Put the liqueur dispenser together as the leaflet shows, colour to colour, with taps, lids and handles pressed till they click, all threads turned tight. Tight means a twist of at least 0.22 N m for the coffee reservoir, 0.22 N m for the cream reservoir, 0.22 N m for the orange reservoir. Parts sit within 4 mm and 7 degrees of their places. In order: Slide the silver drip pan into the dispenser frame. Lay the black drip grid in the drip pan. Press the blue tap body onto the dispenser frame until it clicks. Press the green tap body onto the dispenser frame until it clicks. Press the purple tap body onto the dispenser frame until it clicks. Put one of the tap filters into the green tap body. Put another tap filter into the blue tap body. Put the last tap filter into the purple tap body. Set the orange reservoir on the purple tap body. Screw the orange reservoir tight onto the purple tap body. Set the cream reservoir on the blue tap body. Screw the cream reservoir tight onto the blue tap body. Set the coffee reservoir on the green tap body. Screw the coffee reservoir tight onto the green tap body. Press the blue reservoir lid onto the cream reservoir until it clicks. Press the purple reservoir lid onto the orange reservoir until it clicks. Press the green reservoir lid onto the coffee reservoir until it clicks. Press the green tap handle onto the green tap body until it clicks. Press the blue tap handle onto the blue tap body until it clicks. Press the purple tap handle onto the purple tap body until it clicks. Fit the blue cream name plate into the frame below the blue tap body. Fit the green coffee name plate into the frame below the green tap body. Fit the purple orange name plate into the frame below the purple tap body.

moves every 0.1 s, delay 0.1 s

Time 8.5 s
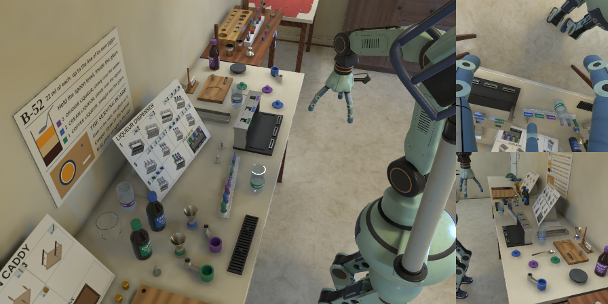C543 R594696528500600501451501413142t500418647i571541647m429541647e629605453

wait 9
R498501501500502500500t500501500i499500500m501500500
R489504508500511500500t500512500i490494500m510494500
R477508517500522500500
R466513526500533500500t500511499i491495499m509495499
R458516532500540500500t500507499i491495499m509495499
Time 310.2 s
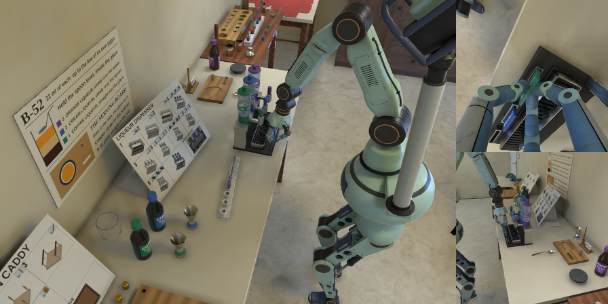C543 R547757555484599504405483527002t500488646i505504645m493504645e593619528

R496503501
R495502501
R495502501
R497502501
R498503501
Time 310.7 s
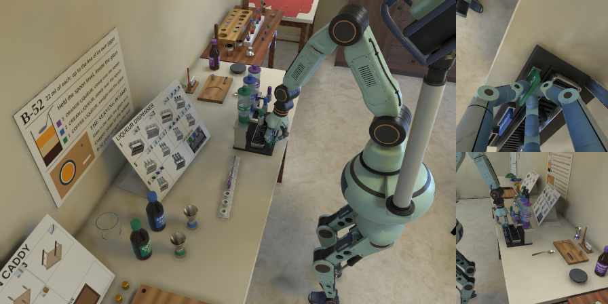C543 R545759555484599504405483527002t500488646i505504645m493504645e591621529

hold
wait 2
Rt500509496i489493493m510494494
R499500501t500504498i497497497m503498498
Rt500498500i506502500m495502501
Rt500495501i509504501m492504502
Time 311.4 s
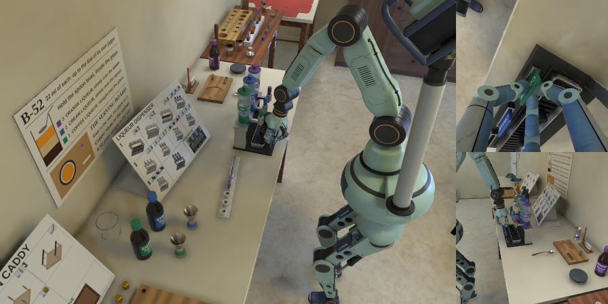C543 R545759556484599504405483527003t500487646i506504646m493505645e590621530

Ri510504501
Rt500497501i508503501
Rt500499500i503501500
R502500499
R503499499500500499500i499500500
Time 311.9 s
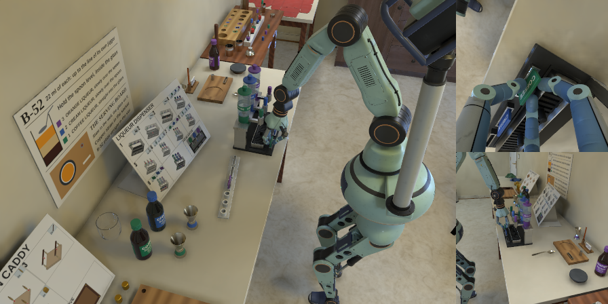C543 R545759556484599504405483527019t500483647i515508646m486508647e590622530

hold
hold
hold
Rt500505500i496498500m505497500
hold
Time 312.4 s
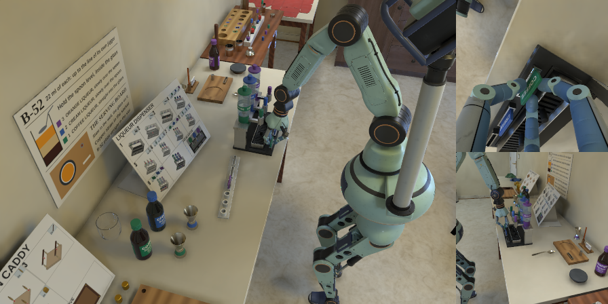C543 R545759556485599504405484527018t500483646i515508646m485508647e590621530

Rt500505500i496498500
Rt500505500i496498500m505497499
Rt500500499i496497500m503498499
Rt500499500i496497500m501499500
Ri495497499m500499499
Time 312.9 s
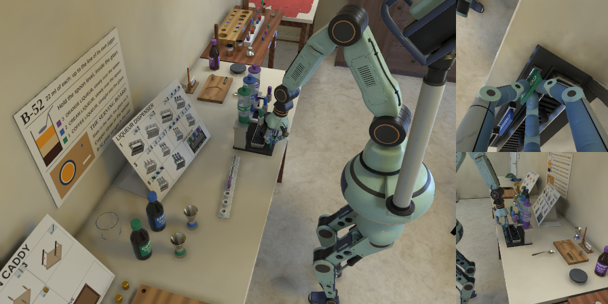C543 R545759556485599504405484527008t500487647i510506647m491506647e591621530

Ri495497500
Rt500502499i498498499m503498499
Rt500506497i495496496m507496497
Rt500509495i491494493m511494494
Rt500510496i490493493m511494494
